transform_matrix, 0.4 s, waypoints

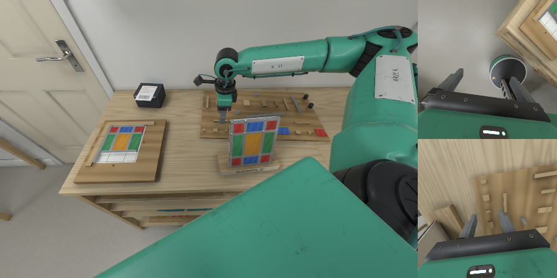R 509 -300 103, 0 1 -100, 88 -47 -1, 50. L 384 401 273, 0 0 -100, 0 -100 0, 110. Base. Head -28 52. Camera 120 -35 548, 54 -29 -79, -47 -88 0
right matrix: 0.473 0.881 0.000 0.509 0.881 -0.473 0.013 -0.300 0.011 -0.006 -1.000 0.103; gripper: 0.050
left matrix: 1.000 0.000 -0.003 0.384 0.000 -1.000 -0.002 0.401 -0.003 0.002 -1.000 0.273; gripper: 0.110
base: 0.000 0.000 0.000
head: -0.489 0.903

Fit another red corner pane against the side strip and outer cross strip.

right matrix: 0.488 0.873 0.005 0.427 0.873 -0.488 0.005 -0.438 0.007 0.002 -1.000 0.075
left matrix: 1.000 0.000 -0.001 0.383 0.000 -1.000 -0.001 0.401 -0.001 0.001 -1.000 0.274
